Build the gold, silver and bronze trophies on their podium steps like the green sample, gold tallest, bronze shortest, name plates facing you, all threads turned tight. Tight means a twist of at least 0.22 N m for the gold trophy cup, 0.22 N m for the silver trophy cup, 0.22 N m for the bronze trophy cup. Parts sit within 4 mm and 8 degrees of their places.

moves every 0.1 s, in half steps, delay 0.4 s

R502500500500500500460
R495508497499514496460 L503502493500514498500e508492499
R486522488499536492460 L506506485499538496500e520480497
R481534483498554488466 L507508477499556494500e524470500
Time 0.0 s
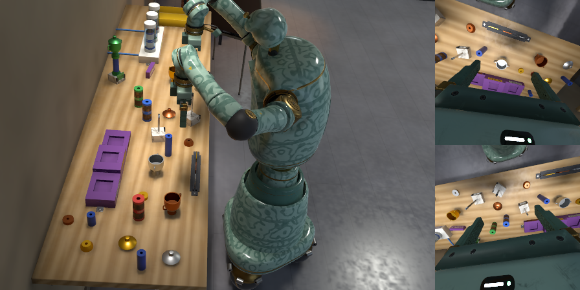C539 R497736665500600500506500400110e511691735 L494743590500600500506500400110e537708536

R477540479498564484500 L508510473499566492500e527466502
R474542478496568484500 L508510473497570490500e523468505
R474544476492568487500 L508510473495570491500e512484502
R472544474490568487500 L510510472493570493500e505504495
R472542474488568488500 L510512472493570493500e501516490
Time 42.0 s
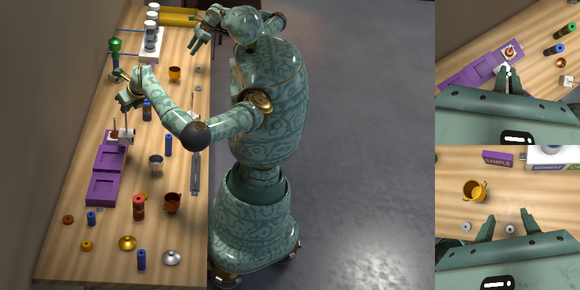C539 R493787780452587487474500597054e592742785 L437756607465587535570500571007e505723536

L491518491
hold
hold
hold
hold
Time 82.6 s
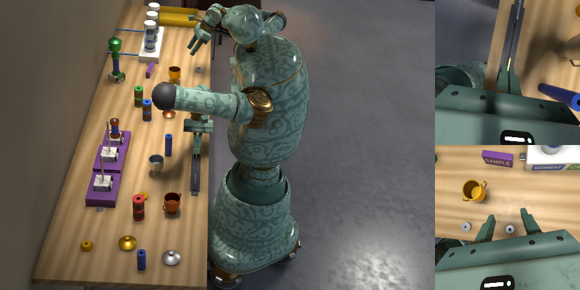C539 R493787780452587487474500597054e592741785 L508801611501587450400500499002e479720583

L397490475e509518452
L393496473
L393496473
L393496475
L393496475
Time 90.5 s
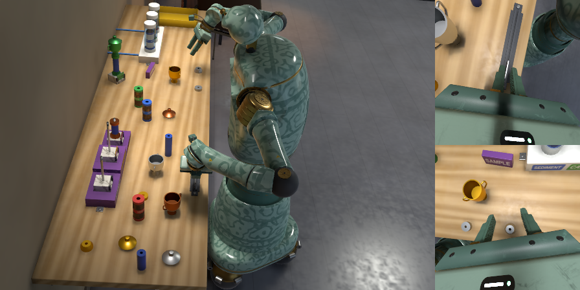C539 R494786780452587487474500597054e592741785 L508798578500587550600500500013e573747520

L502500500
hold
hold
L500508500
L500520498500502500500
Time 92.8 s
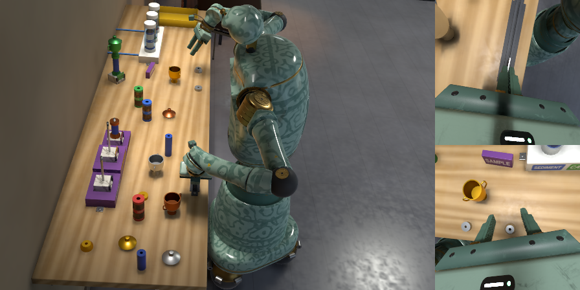C539 R493786780452587487474500597054e592741785 L508803578500587550600500500002e573747520

L401488476
L401488474
L401486474
L401486474
L399488475e413468511
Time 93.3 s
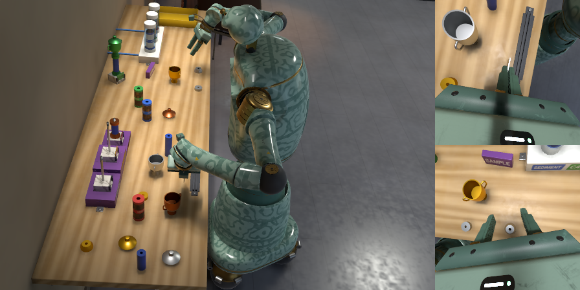C539 R493787780452587487474500597054e592741785 L493795574501586551600499499002e558741517

L401488474
L401486474
L401488474
L401488474
L405488476498498502500
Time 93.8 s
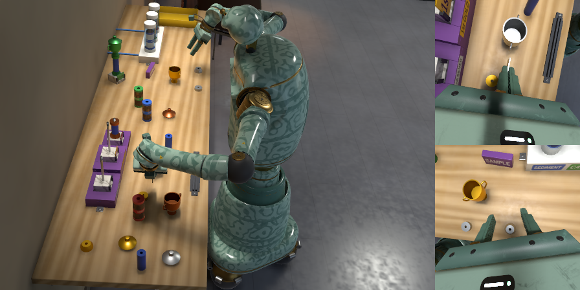C539 R493787780452587487474500597054e592741785 L465791567501586551600499499002e533733520

L420488479e431506541
L441492484e448520532
L470498490e472512518
Le493502505
hold
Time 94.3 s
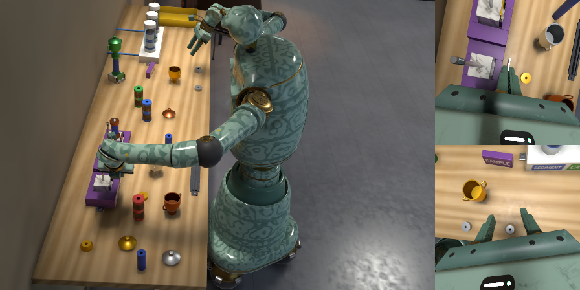C539 R493787780452587487474500597054e592741785 L439787560500586551600500500002e511730531

hold
hold
hold
hold
hold
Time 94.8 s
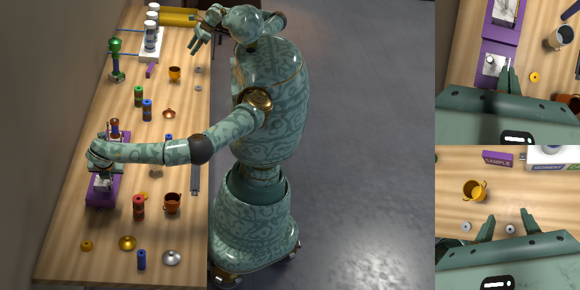C539 R494786780452587487474500597054e592741785 L436787559500587550600500500002e507732533

hold
L498502500
L496506503
L497508505
L498510502e498514500
L500508500e500518498
L500506498
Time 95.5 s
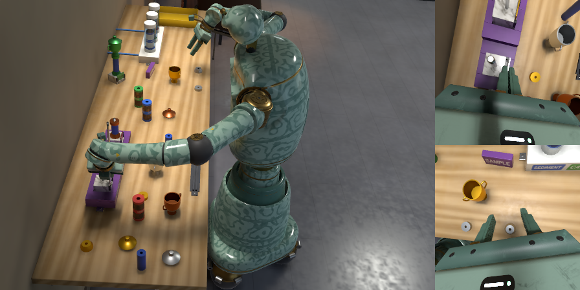C539 R493786780452587487474500597054e592741785 L435787559500587550600500500002e507732533

hold
L500504500
L500508500
L500510500
L502510500
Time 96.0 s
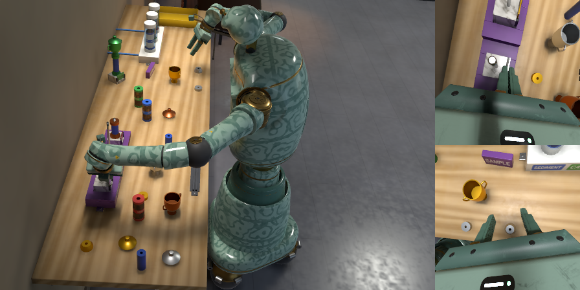C539 R493786780452587487474500597054e592741785 L434790560500587550600500500002e506735534

L502510500
L502510500
L500510500
L500508500e498514500
L502504500
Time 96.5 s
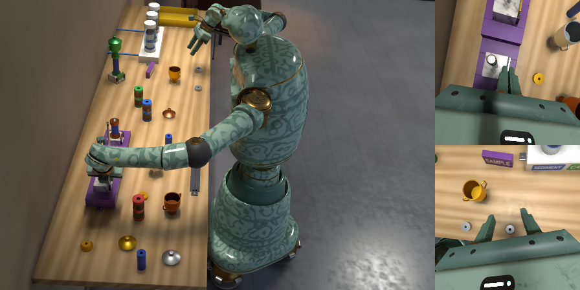C539 R493786780452587487474500597054e592741785 L434792560500587550600500500002e506736534

L502502500
hold
hold
L500500500500500500511
hold
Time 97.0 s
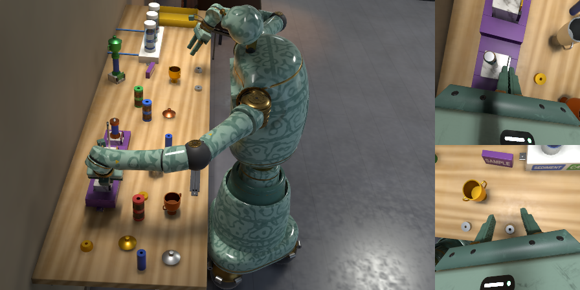C539 R493786780452587487474500597054e592741785 L434794560500587550600500500002e506738534

hold
hold
L506494499500504500500
L525478494494514499500
L547466487488528500500
L574478479482544503500
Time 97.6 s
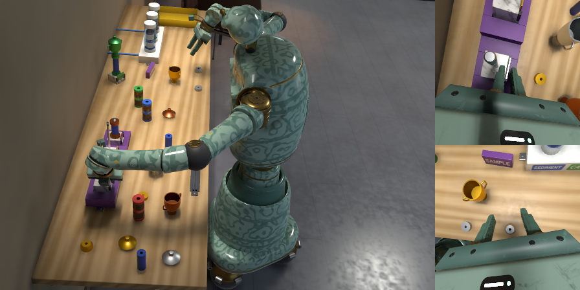C539 R493787780452587487474500597054e592741785 L434795560500587550600500500013e506738534

L595494470477556505500
L600502467475562508500
L601502469477564509500
L599500469477564511500
L597500470480564515500
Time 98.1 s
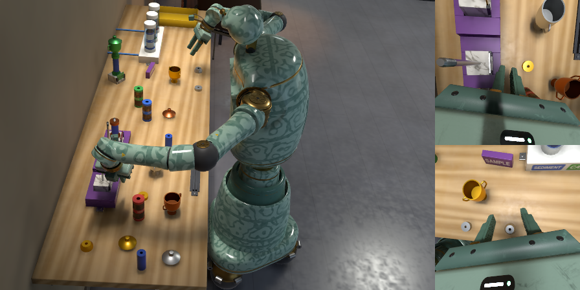C539 R493787780452587487474500597054e592741785 L450790555511593536595501469013e515735528

L595500470483564519500
L591502472485562518500
L577500476488554516500
L558500483494540513500
L531500491497522507500
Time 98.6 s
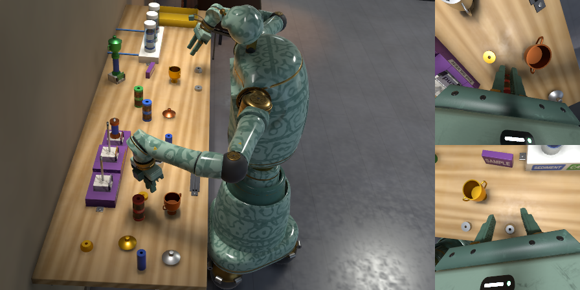C539 R493787780452587487474500597054e592741785 L476791547509599508560501420013e539736519

L510500497
hold
hold
hold
hold
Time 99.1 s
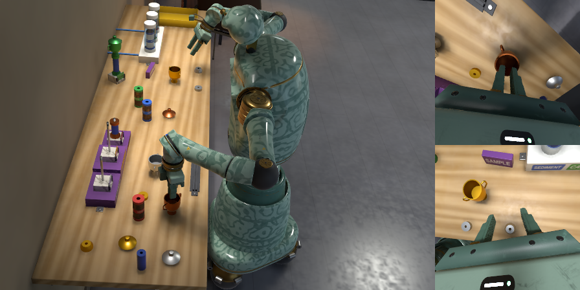C539 R494786780452587487474500597054e592741785 L489791543500600500533500406013e556738517

hold
hold
L502500500500500500540
L502500500500500500540
L500500502500500500540
L500498502500500500525
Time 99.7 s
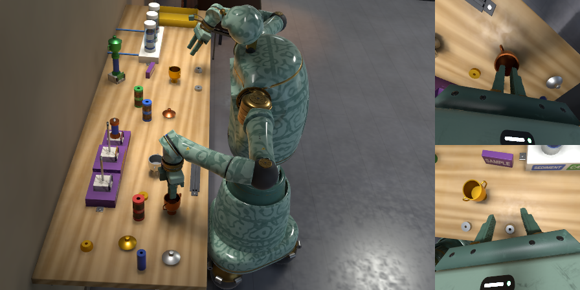C539 R493787780452587487474500597054e592741785 L489791543500600500534500406013e556738517

L500498500
hold
L502508500
L502532502
L502550502
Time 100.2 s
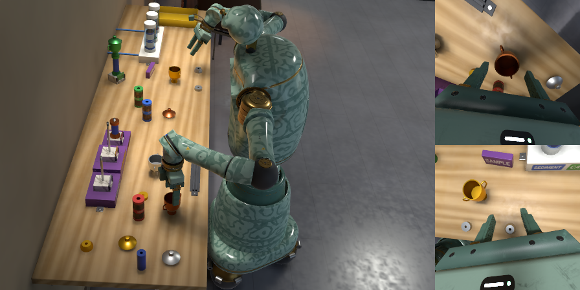C539 R493787780452587487474500597054e592741785 L489791543501600500534500406078e556738517

L500544502
L500526502
L502510502
hold
hold
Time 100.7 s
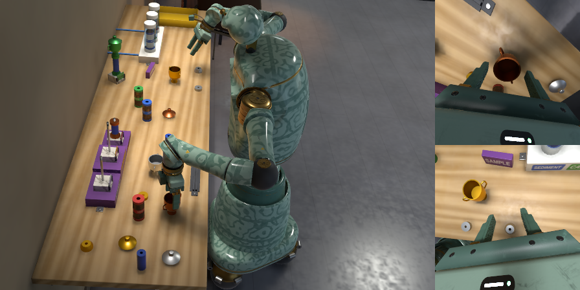C539 R494787780452587487474500597054e592741785 L489798543501600500534500406078e556738517

L500500500
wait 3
L500498500500500502460
L500498500500500502460
L502500500500500500460
L502500500500500500490
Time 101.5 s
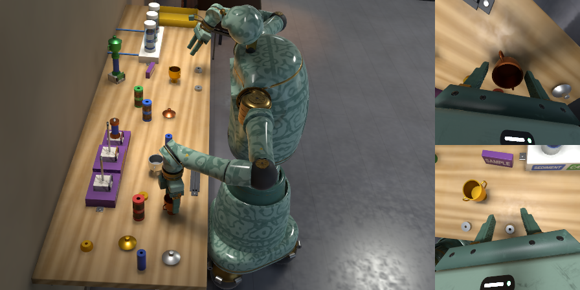C539 R493786780452587487474500597054e592741785 L489801544501600500534500406078e555738517

L500490500500498500490
L499458504500498500490
L494430517500496500500
L485424539500488500500
L475434562500482498500
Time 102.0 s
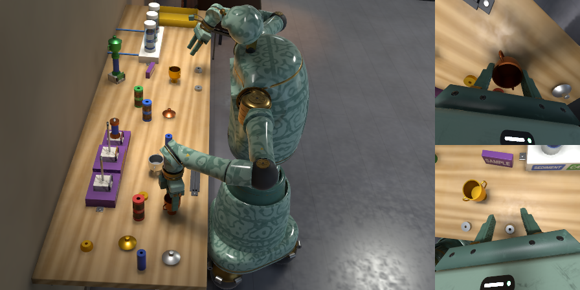C539 R493787780452587487474500597054e592741785 L489800544500600500534500406055e556738517

L467454580500478498500
L463472588500474500500e411482511
L459478591500472502500e408476520
L455478590500472502500
L450480586502472502500
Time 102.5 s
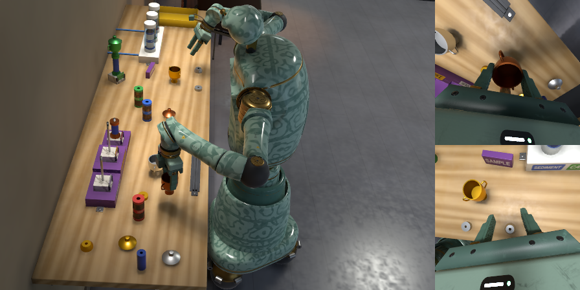C539 R493787780452587487474500597054e592741785 L484783556500600500546499411055e544736518

L446480583502472502500
L443478581502472502500
L441478578500472502500
L436478576500472502500
L432478573502470502500
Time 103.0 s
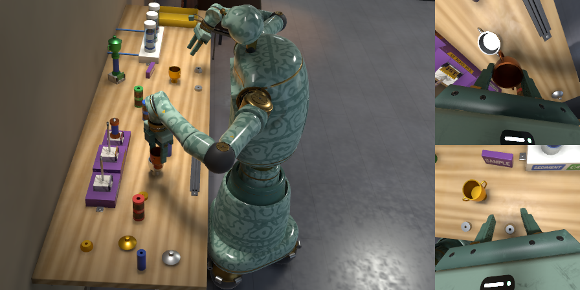C539 R493787780452587487474500597054e592741785 L471778581500600500568500426055e518729527

L429480569500470502500
L427480565500472502500
L423478564500472502500
L422480560500472502500
L419480556500472502500
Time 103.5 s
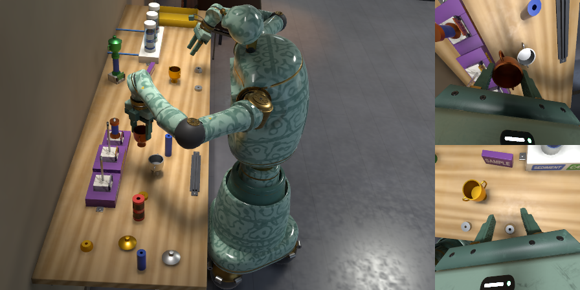C539 R493786780452587487474500597054e592741785 L453772601501600499585499448055e497721545

L420480550501474504500
L431482542501478504500
L448488530500484502500
L471494512500492502500
hold
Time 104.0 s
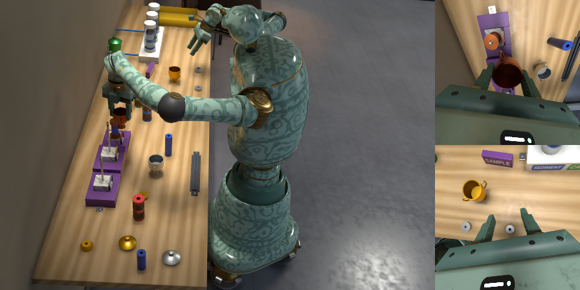C539 R493787780452587487474500597054e592741785 L432766618501600499596499471055e484716569

hold
hold
hold
hold
hold
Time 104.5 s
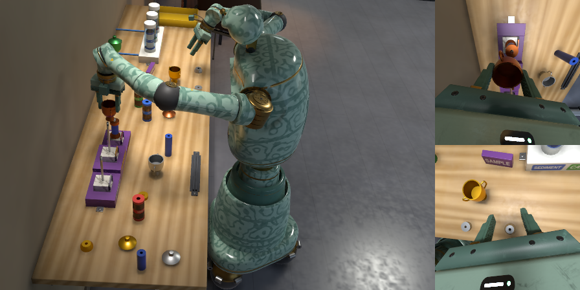C539 R493786780452587487474500597054e592741785 L425765622500600500598500479055e481716577

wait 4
L508500513
L514502528
L514504528
L511502521
L505504509
L502506502
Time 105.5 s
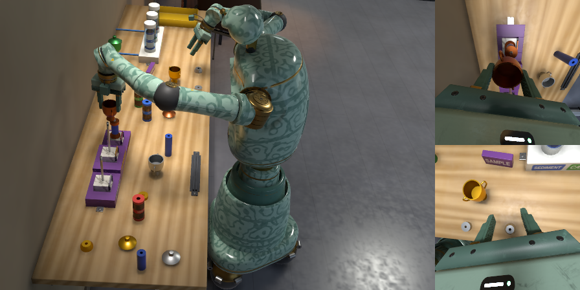C539 R493787780452587487474500597054e592741785 L426765625500600499598500479055e481716578

L502508500
L502510500
L502510500
L502508500
L500504500
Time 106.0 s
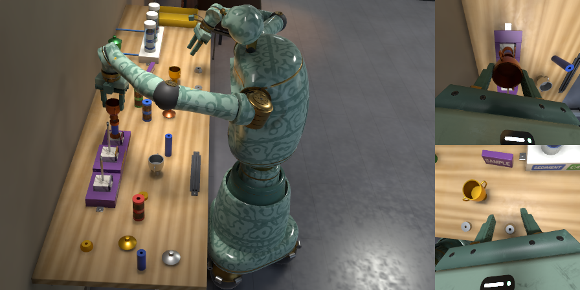C539 R493787780452587487474500597054e592741785 L428767627500600499598500479055e480717579

hold
hold
hold
hold
hold
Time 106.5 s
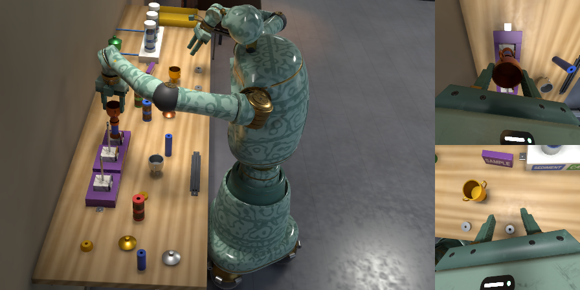C539 R493787780452587487474500597054e592741785 L428769628500600500598499479055e480718579

hold
L500500500
L500502500500506502500
L500502500500548502500
L500502500500592500500
L500502500500612500500
L502502500502616500500
L502504500502616498500
L502504502500616498500
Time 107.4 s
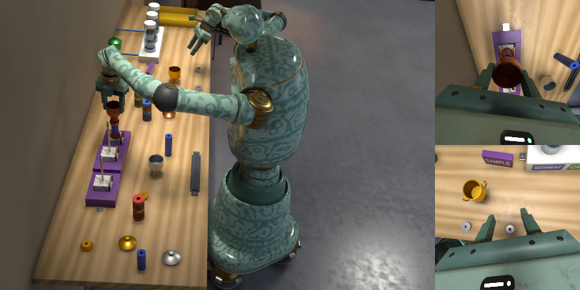C539 R494787780452587487474500597054e592741785 L428769627500600500589500455055e480720578

L502504502500614498500e496540503
L502504500502616498500
L504504499500616498500
L504504499500616498500
L502504500499616496500e498536512
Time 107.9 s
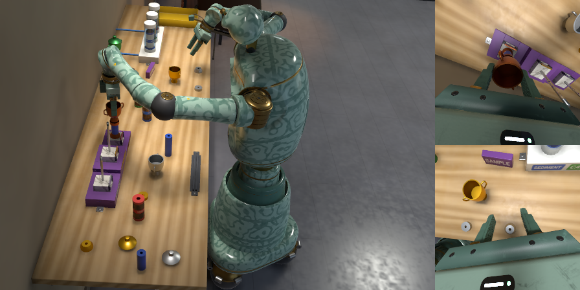C539 R494787780452587487474500597054e592741785 L428769628499600500501500400055e478729578

L502504498499614496500
L502504498500616498500e499516506
L502504498500616498500e500500500
L502504498500614498500e500498500
L502504498500616498500e498502502
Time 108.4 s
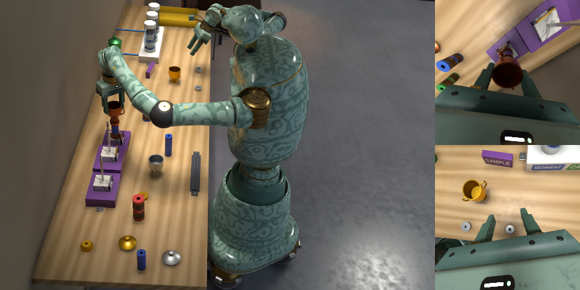C539 R494787780452587487474500597054e592741785 L428769628500600500411500455055e477738581

L502504498500616498500e498502502
L502504498498616498500e498500502
L500504498498616498500e499500504
L500504498498616498500e500500502
L500504498498614498500e500500502
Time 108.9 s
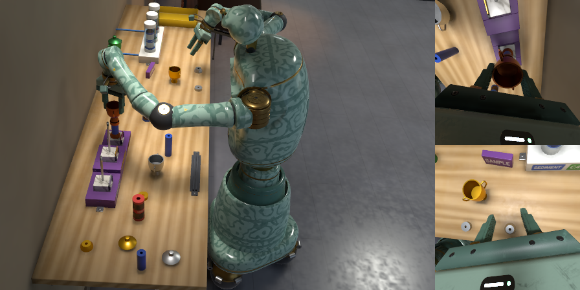C539 R494787780452587487474500597054e592741785 L428769627499600501419499559055e478738580

L500504498498614498500e500502502
L500504498498616498500e500500502
L500504498498616500500e500498500
L500504498498616500500
L500504498498608500500e499506504
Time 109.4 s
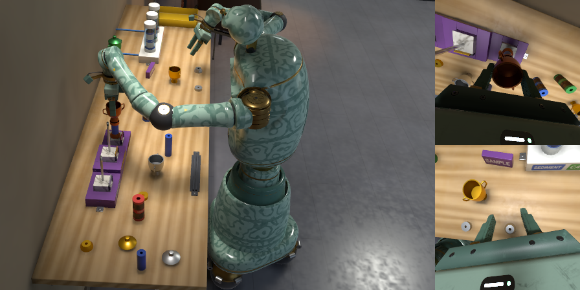C539 R494787780452587487474500597054e592741785 L428769628499600501516499599055e477739581

L500504498498566500500
L500504498498522500500
hold
hold
L500500500500500500500
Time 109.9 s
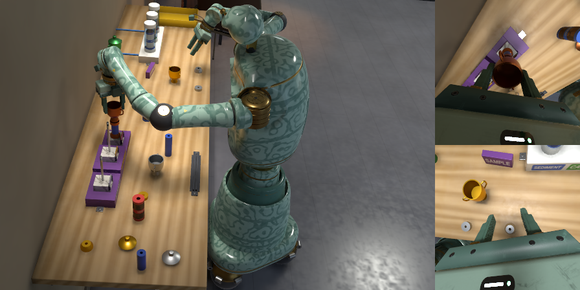C539 R494787780452587487474500597054e592741785 L428769628500600501593500538055e477739581

hold
hold
hold
L500498500
hold
hold
